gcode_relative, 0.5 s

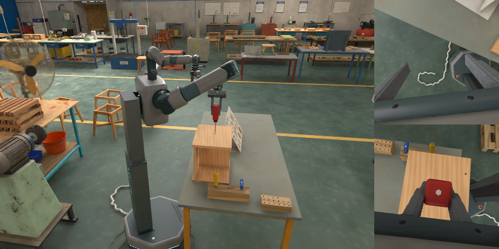R 452 -168 485, -27 -42 -86, -84 55 0, 42. L 553 424 489, 0 0 -100, 0 -100 0, 128. Base. Camera -354 -1663 1220, 33 84 -44, 93 -37 -1

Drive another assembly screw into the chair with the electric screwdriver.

T1 G91 G1 X0.0 Y0.2 Z-3.6 A0.0 B0.0 C0.0 S32.2
